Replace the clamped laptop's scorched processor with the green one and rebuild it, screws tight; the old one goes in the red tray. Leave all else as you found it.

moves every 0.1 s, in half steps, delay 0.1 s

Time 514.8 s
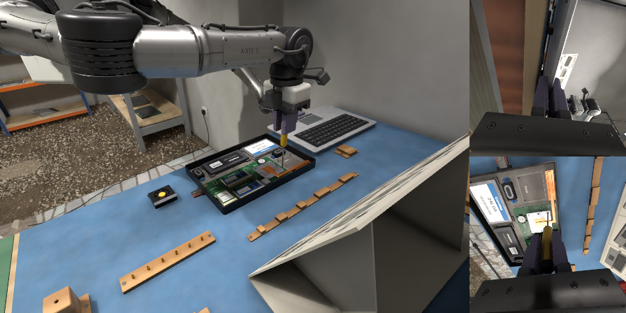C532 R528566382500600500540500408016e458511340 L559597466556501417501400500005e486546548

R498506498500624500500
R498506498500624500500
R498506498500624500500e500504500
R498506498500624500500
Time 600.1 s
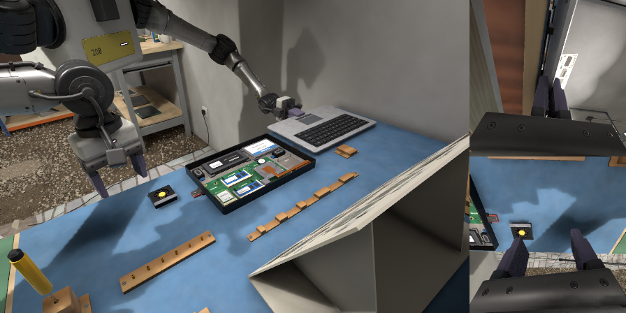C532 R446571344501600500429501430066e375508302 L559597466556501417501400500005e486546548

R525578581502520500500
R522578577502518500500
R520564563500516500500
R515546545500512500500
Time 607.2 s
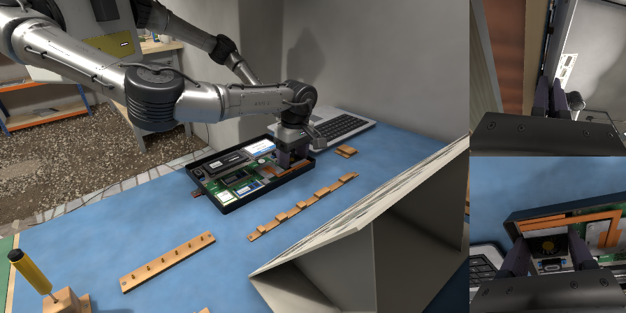C532 R537597394500600500417500444058e464534361 L559597466556501417501400500005e486546548

hold
R500478500
R496458500 L500496500
R482444499 L500480500
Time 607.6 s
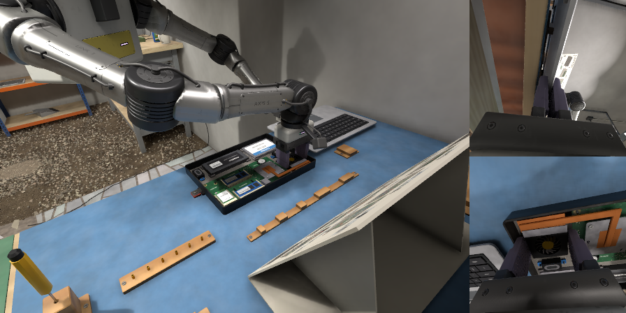C532 R537596394500600500417500444059e464534361 L559597466556501417501400500005e486546548

R460442498 L500462500
R432446496 L496450496
R406456495e455488418 L485452487
R387462492e445488415 L464468470
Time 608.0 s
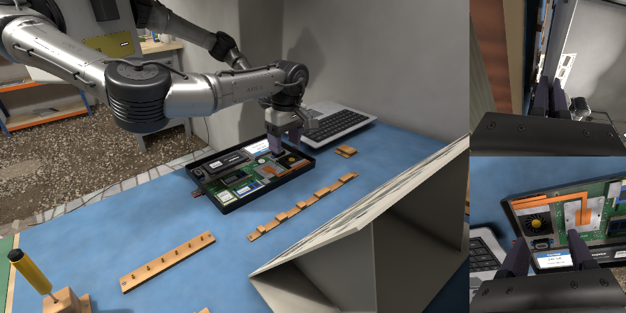C532 R529584394501600500417501444059e460530350 L559591466556502417501400499005e485543551

R381460493e444488421 L441486455
R379458493 L423496442498500500500
R379458493 L414498437
R380458495 L412496431
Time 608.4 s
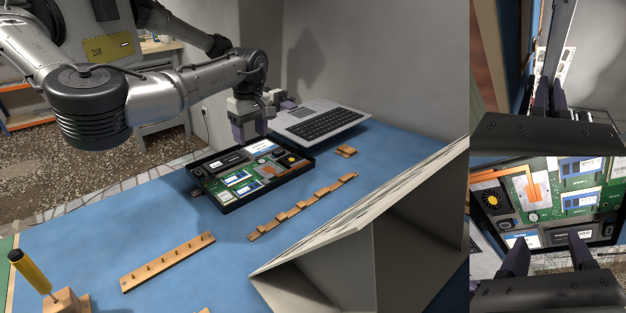C532 R505575393501600500417501444059e448528333 L548587457556502417501400498005e481548555

R384458494 L412496431500500498500
R402464495 L412496431e467552478
R426474496 L410498431e483534475
R460486498 L412496431e496524470
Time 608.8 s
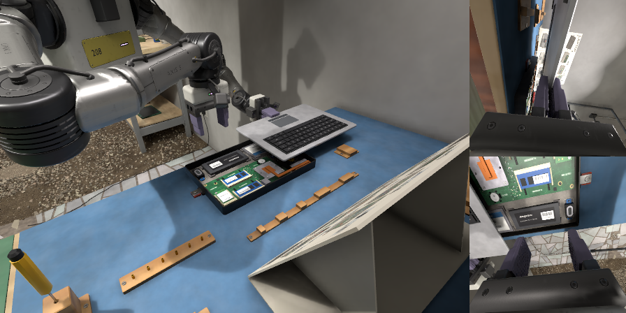C532 R481566391501600500417501444059e437526323 L530586443556503417502400498005e472560552

L412496431500502500500
R500500500 L414496431
L412496431
L416498433e495528448
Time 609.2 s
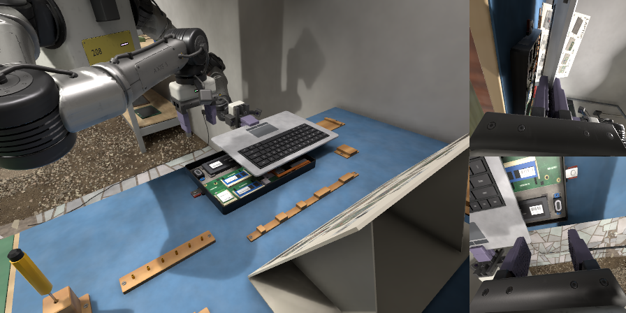C532 R476565391500600500417500444059e435525321 L511586428556504417502400497005e472565545

L426498434500502500500e499526444
L445496441502502502500e503518446
L461496450504502504500e507512454
L480496471e504504472
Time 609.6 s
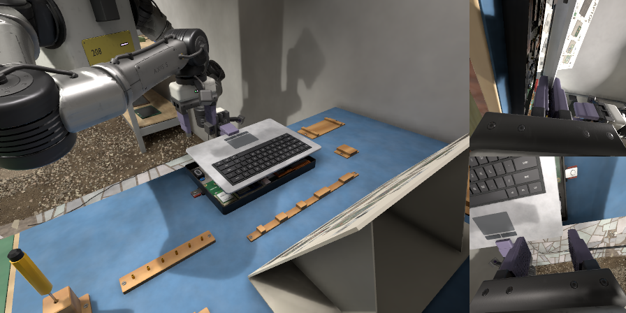C532 R476565391500600500417500444059e435525321 L496586415556506417504400495005e472570534

L493498490e501502490
Le498502500
hold
R504500498500498500460 L502500500
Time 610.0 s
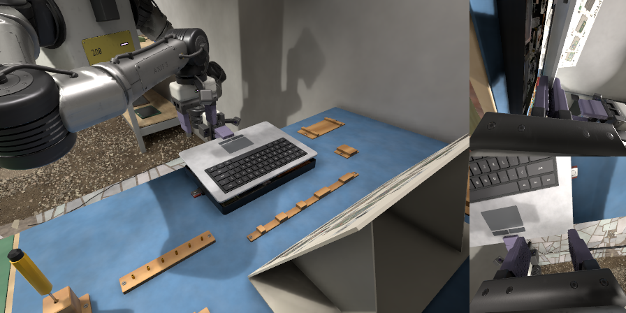C532 R476565391500600500417500444059e435525321 L493586411555508417505400494005e473571530

R517506489500482500460 L502508498500498500500
R535516482500464500460 L502518496
R555524473500446500500e508492504 L502518496
R568530466500434500500e512490505 L504510496
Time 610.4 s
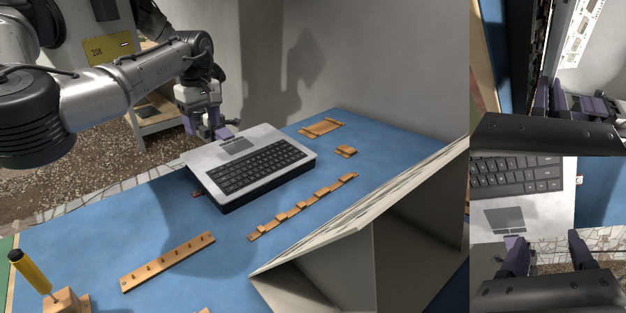C532 R480566389500600500425500434059e435525321 L493588411556509418505400493005e472571530

R576532462500428498460 L506506494
R576532460500426498460 L506504494
R576532460498426498466 L502504496498500500500
R574532462498424498500 L500506498
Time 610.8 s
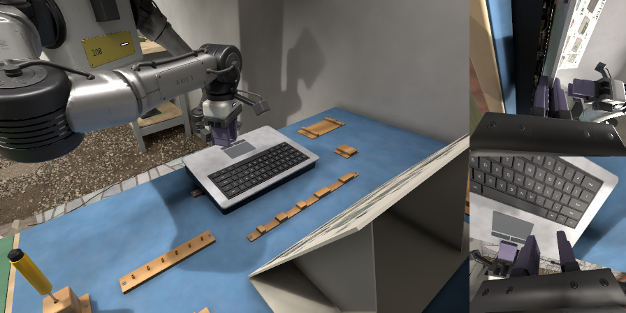C532 R495573382500600501466500406025e438524323 L494590410556508418504400494005e471572528

R574534462500424498500 L502504498
R574532462500426500500
R572534462500428500500
R566536466500432498500e532500530
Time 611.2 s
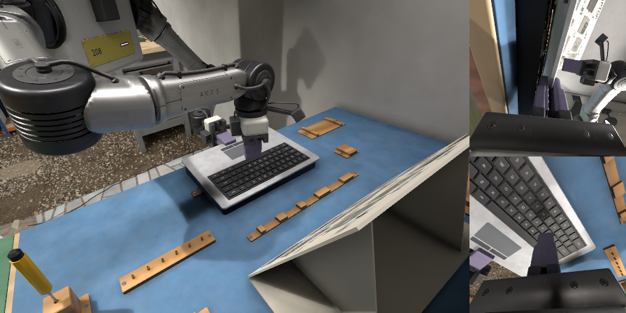C532 R511580374500600500520500402000e444524328 L494590410556507417503400494005e470573528

R549546473498450498500
R533552482498470498500
R516546493
R504532498500496500500 L500500498
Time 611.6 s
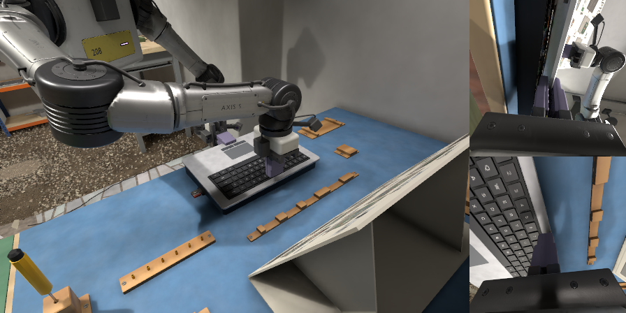C532 R521589368500600500554500416000e449526334 L494590410556507417504400494005e470573528

R500520500
R500518498
hold
hold
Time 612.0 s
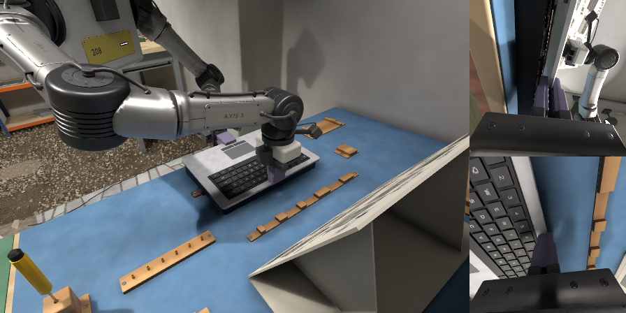C532 R522592368500600501556501417000e450528335 L494590410556507417504400494005e470573528

L500496498500500502510
L500492498
hold
hold
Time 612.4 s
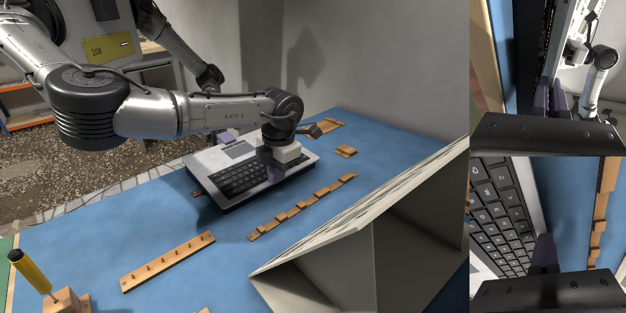C532 R522593368500600501556501417000e450528335 L494590409556508417504400494008e471572528

hold
hold
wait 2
L495498510
L489498517
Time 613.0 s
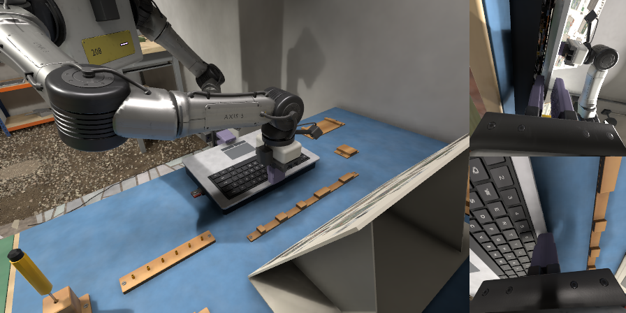C532 R522592368500600501556501417000e450528335 L494589409556507417505400494015e471572528

L489500519
L491500515
L496500508498500498500
L498502504494500496500
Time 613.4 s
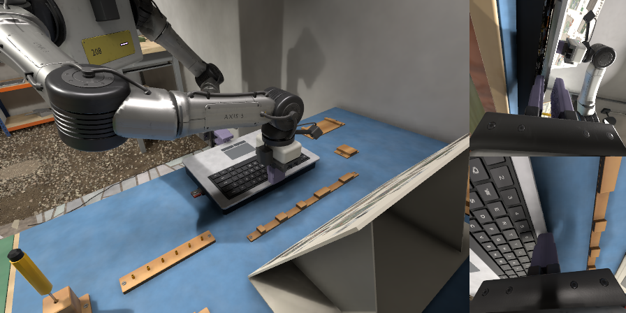C532 R522592368500600501556501417000e450528335 L492589413556507417504400494015e469573532

L500508502492500494500
L500512500492500494500
R500520498
L500502500498500498500
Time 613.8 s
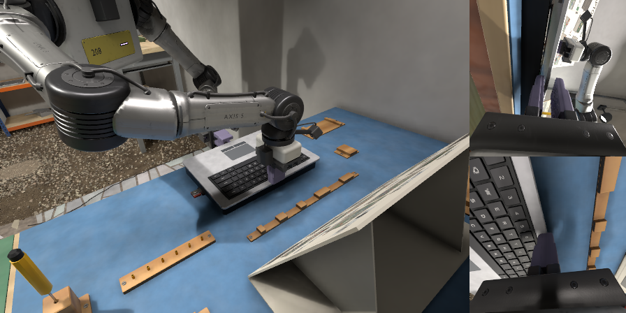C532 R522592368500600501556501417000e450528335 L492591413556501417501400499015e466575532

hold
hold
hold
L502510500
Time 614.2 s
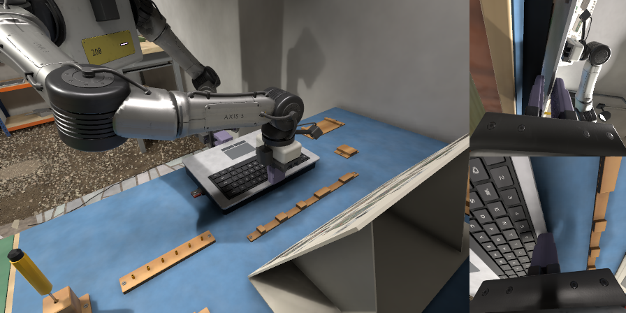C532 R522592368500600501556501417000e450528335 L492591413556500417500400500015e466575531

L502522500
L502524500
L502520500
hold
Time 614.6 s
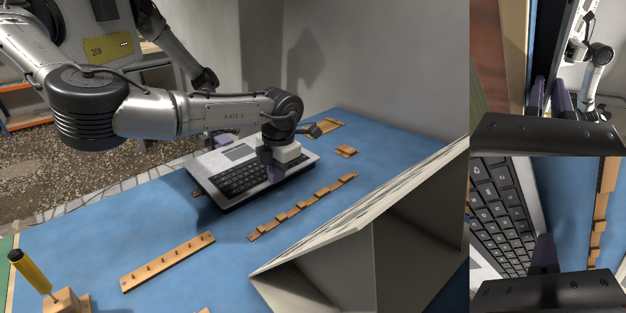C532 R522592368500600501556501417000e449528335 L492594412556500417500400500015e465576531

hold
hold
R500496498498502500540 L500502500
R496472500498504500540 L500494500
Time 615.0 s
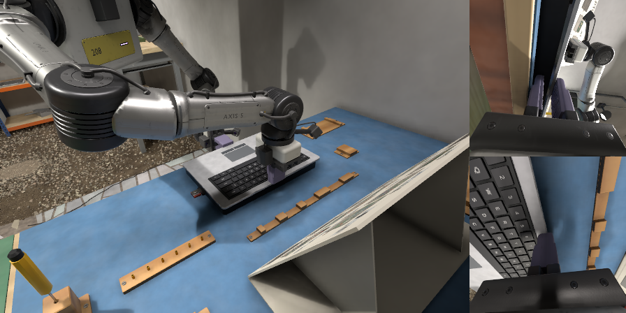C532 R522592368500600501556501417000e449528335 L492595412556499417499400501015e464577530

R484448507498516500540 L502488500
R469440516498530500540 L502484500
R451452525500548500540e478476469 L500486500
R440466531500560500540e472488469 L500490500
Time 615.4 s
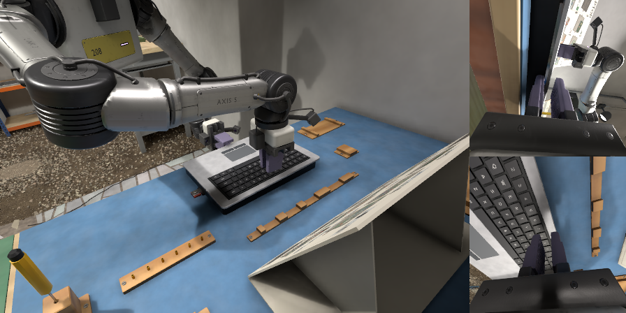C532 R518582370500600500543500410018e447525331 L492592412556500417500400500015e465576531

R432470534500568502536e470494472
R426472538500572502500
R426470538502572500500
R426470538502572500500
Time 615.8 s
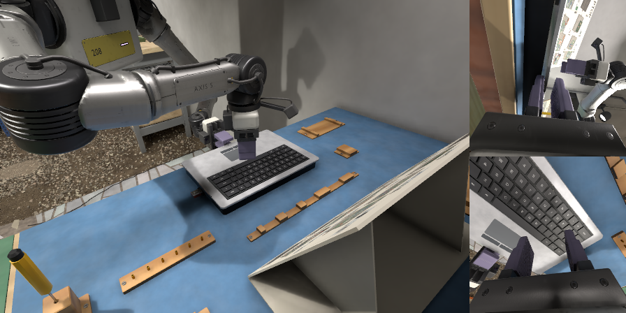C532 R503576377501600499495499400054e442523325 L492591412556500417500400500015e466576531

R426470538502574502500
R426472538500574502500
R428472538500572502500
R430470536502570502500e490498493
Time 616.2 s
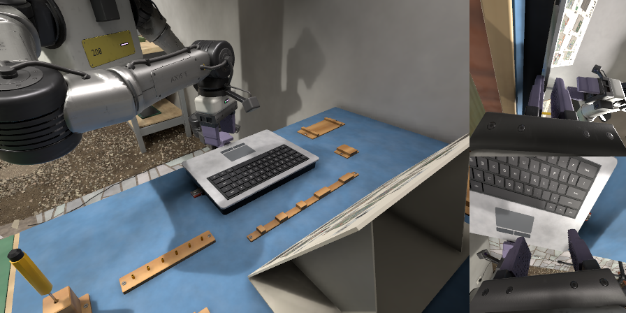C532 R488569385501600499445500417059e437524322 L492591412556500417500400500015e465576531

R440476529502558502500
R455482523500544502500
R477492513500524500500
hold
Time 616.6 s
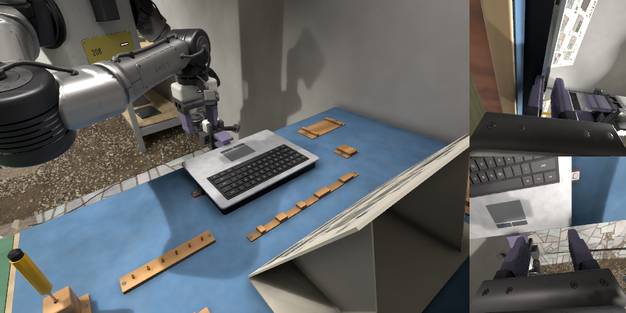C532 R477565391500600500418500443059e435524321 L492591412556500417500400500015e465576531

hold
hold
L487500519
L476500537
L469500548
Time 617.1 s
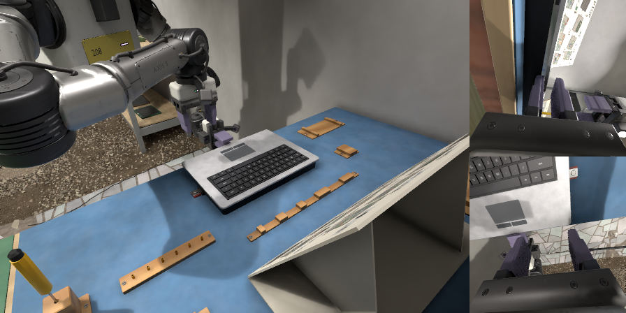C532 R477565391501600500417500444059e435524321 L491591415556500417500400500015e464576535

L470500544
R500500500 L483500525e493494524
Le502496506
L502500498
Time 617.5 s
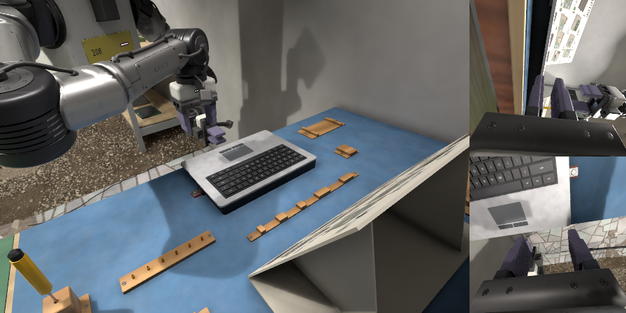C532 R476565391501600500417500444059e435524321 L486591422556500417501400500015e462575540

hold
hold
hold
hold
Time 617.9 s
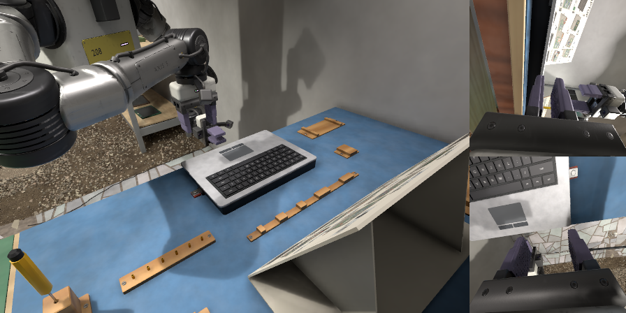C532 R476565391501600500417500444059e435524321 L486591422556500417500400500015e462575540

L500500500
hold
hold
L509510485502500502500
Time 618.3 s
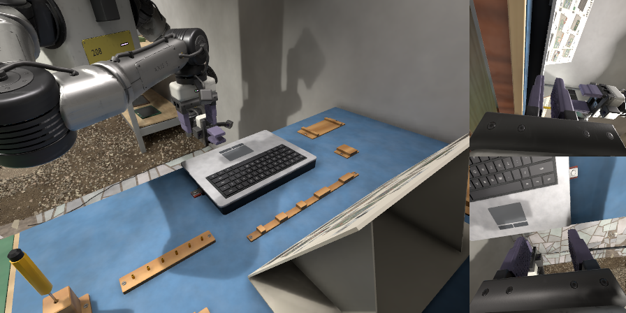C532 R476565391501600500417500444059e435524321 L486591422556500417500400500015e462575540

L520516469
L524510463502500502500
L520504469504500502500
L517502477506500504500
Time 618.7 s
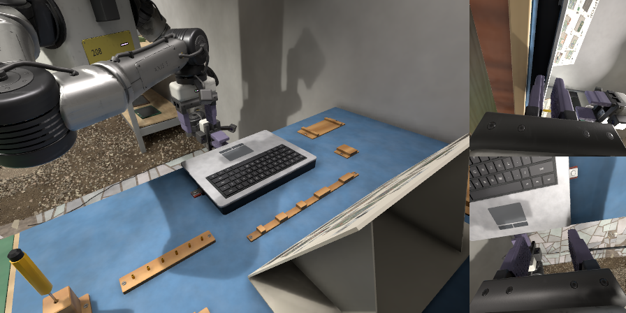C532 R476565391501600500417500444059e435524321 L490594416556502417502400498015e463576535

L513500481
L509494485504500502500
L506486492504500502500
L502480498
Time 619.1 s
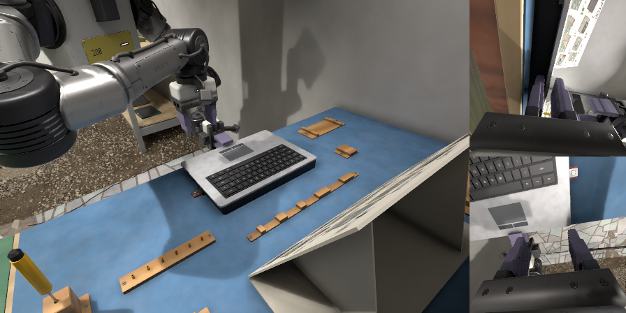C532 R476565391501600500417500444059e435524321 L492592412556506417503400495015e467575531

L500480500502500502500
L504484494502500502500
L507490490
L505494490
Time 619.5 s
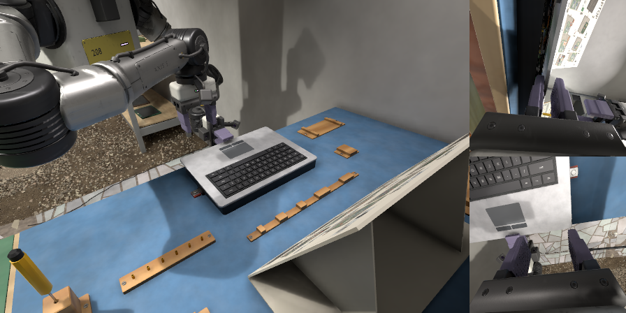C532 R476565391501600500417500444059e435524321 L493589412556508417505400494015e469573531

hold
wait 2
L500500500500500500485
hold
hold
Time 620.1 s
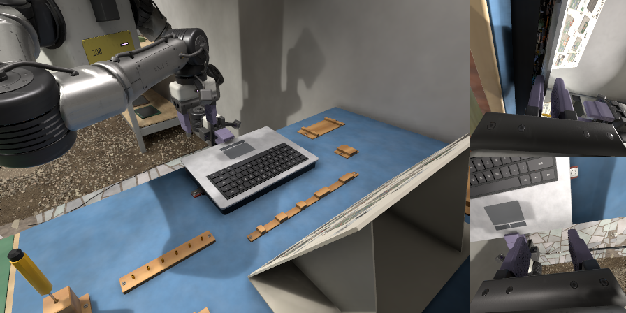C532 R476565391501600500417500444059e435524321 L493589411556508417505400494015e470573530

hold
hold
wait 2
L502500500
L502502500
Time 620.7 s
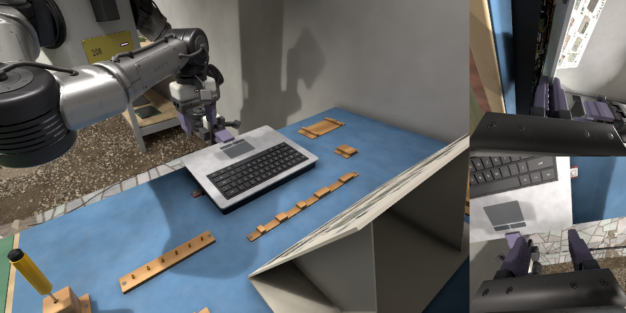C532 R476565391501600500417500444059e435524321 L493589411556508417505400493004e470573530

hold
L500502500
L500502500
L500502500
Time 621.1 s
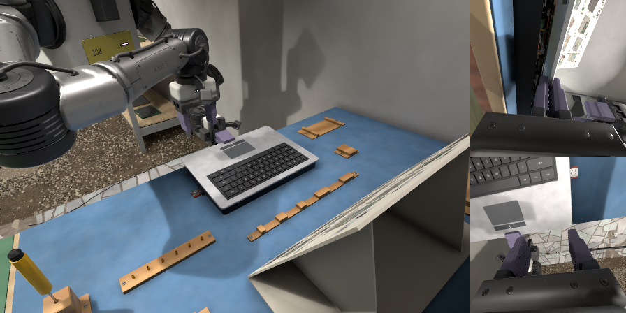C532 R476565391501600500417500444059e435524321 L493589411556508417505400494004e470573530

L500502500
hold
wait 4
L500498500
hold
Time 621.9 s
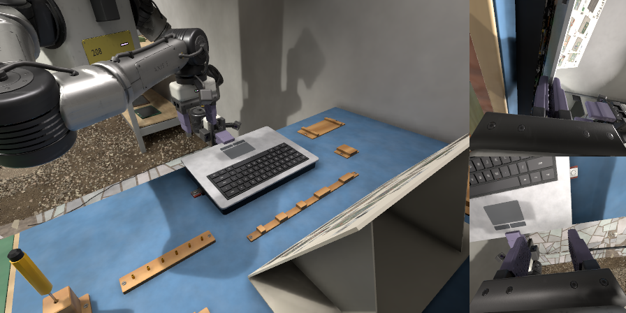C532 R476565391501600500417500444059e435524321 L493590411556508417505400494004e469574530

hold
hold
L498496504
L496492508
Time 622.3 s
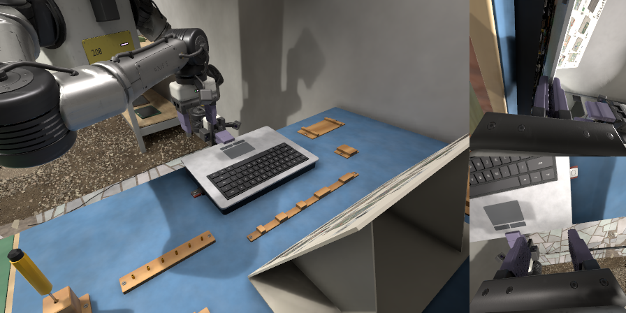C532 R476565391501600500417500444059e435524321 L493590411556508417505400493004e469573530

L498482504e510490503
L502474498e516488497
L506478494
hold
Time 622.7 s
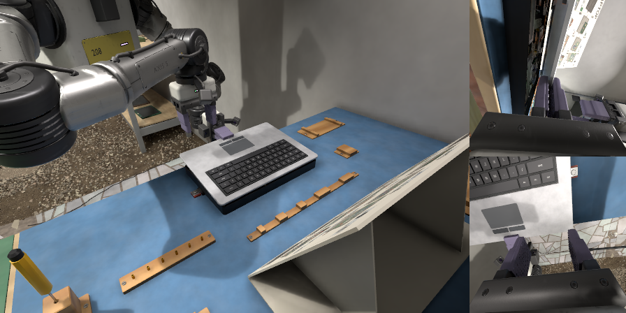C532 R476565391501600500417500444059e435524321 L493586411556509417505400493004e471571530

hold
hold
R518508491500484500460 L498508502496498498500
R537516480500464500460 L496518502
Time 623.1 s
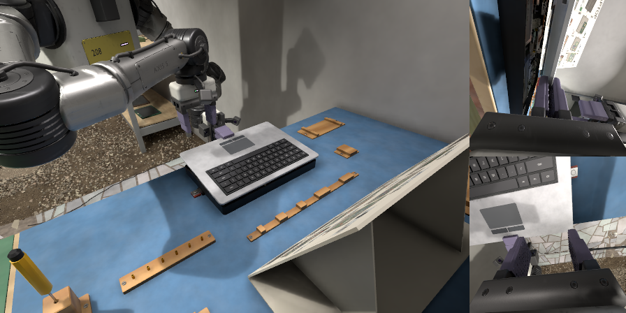C532 R476565391501600500418500443059e435524321 L493586411556509417505400493004e472571530

R556524471500444502460 L496520502498500498500
R568530466500432500500 L500512498
R576532464500428500460 L506504496498500498500
R576532460500426500460 L506502494
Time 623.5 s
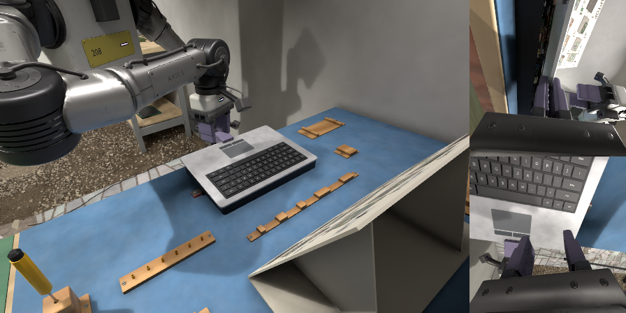C532 R491571384499600500454500411037e437524322 L493590411556507418504400494004e469574530

R574532460500426498463 L504504494
R574532462500426498500e523494517 L502504496498500498500
R574532462500426498500e531490522
R576532462500424498500e532498526
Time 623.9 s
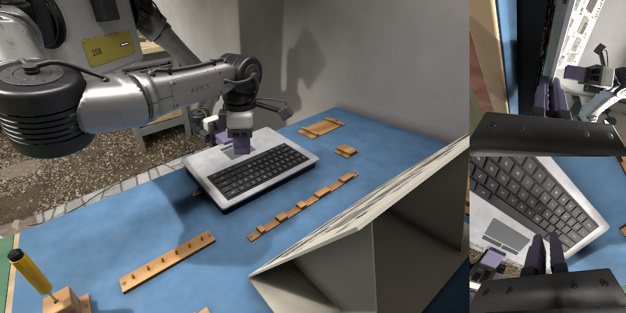C532 R504577377499600500499500400006e441524325 L493590410556506418504400495004e469574529

R572534462500426498500e534504530 L502500500
R566536466500432500500
R551544475500450498500
R531552484500470498500
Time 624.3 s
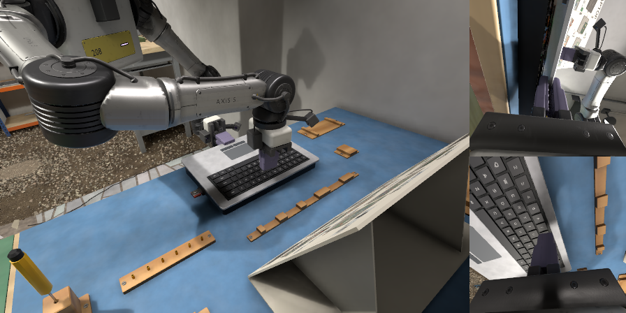C532 R519585370499600501548501412000e447524331 L493590410556506417504400495004e469574529

R514546491
R504532498
R502522500
R500518500
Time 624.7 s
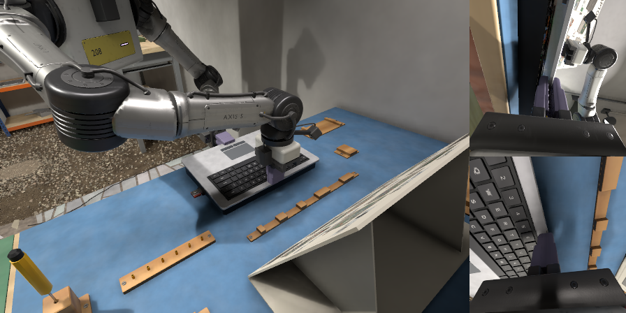C532 R522593368499600501555501417000e449528335 L493590410556506417504400495004e469574529

R500520500498500500500
hold
hold
L500494500500500500510
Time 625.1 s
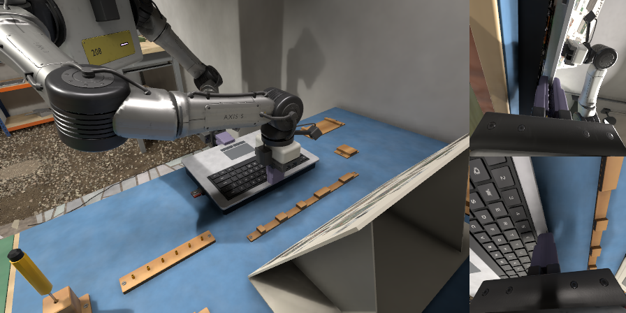C532 R522593368499600501556501417000e449528335 L493591410556506417504400495004e468574529

L500490500
hold
hold
hold
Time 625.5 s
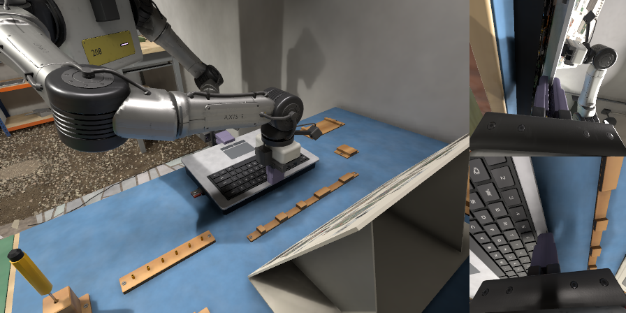C532 R522593368499600501556501417000e449528335 L493590410556507417504400495009e469574529

hold
L500498500500500500500
hold
hold
hold
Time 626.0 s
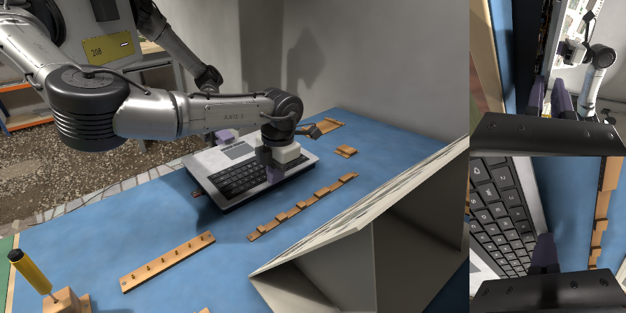C532 R522593368499600501556501417000e449528335 L493589410556507417504400495015e469574529

L496500508
L493500512
L493500516
L495500514
L496500508498500498500
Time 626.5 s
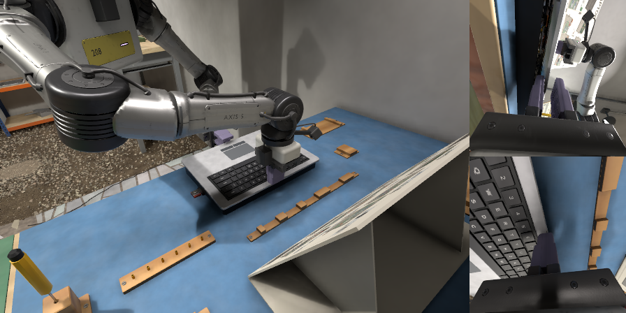C532 R522593368499600501556501417000e449528335 L492589412556507417504400495015e468574531

L498502504494500496500
L500506502492500494500
L500510502492500494500
hold
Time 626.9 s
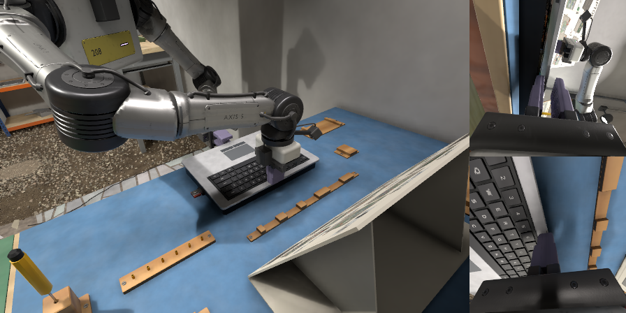C532 R522593368499600501556501417000e449528335 L492591413556502417501400499015e465576532

L502502502498500498500
hold
hold
L502510500
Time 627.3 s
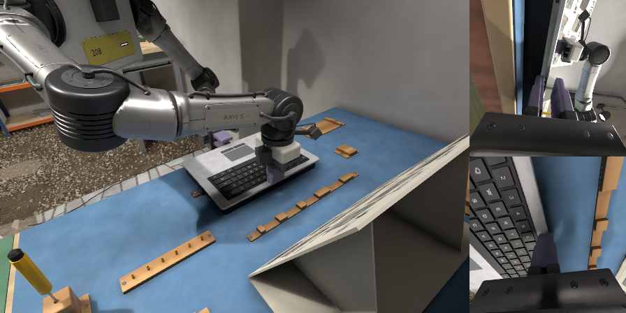C532 R522593368499600501556501417000e449528335 L492591413556500417500400500015e464576531

L502520498
L502522498
L502520500
hold
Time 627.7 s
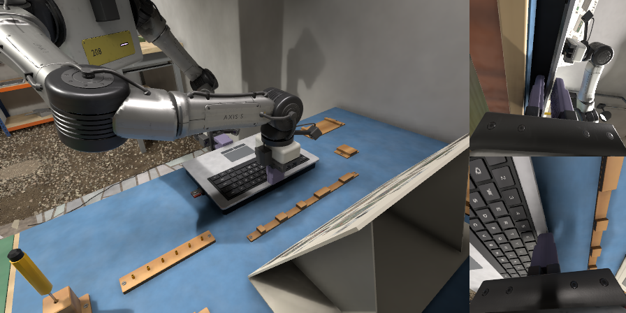C532 R522593368499600501556501417000e449528335 L492594412556499417500400501014e463578531

hold
hold
R502496500500500500540 L502500502
R498472502500502500540 L502492502
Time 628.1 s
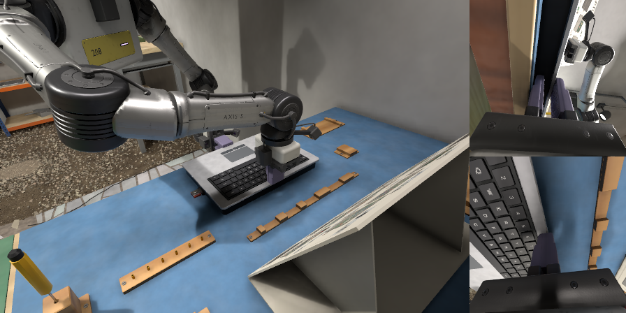C532 R522593368499600501556501417000e449528335 L492595412556499417500400501015e463578530

R486446509498516498540 L502486502
R471438516498530498540 L500484500
R451452523500548500540e476478469 L500488500e510492501
R438466530500560502540 L500490500
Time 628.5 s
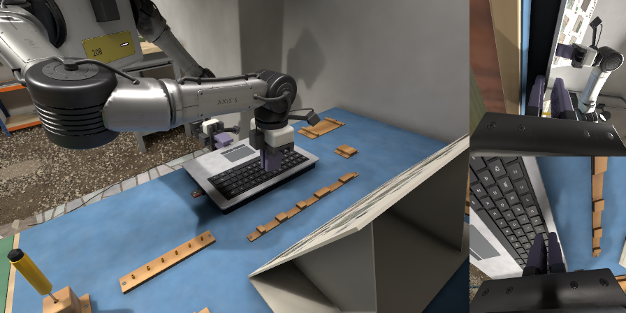C532 R518583370500600500543500410011e448525332 L492593412556500417500400500015e463577531

R432470536500568502540
R430470538500570502534
R428470538500572500500
R428470538500574500500
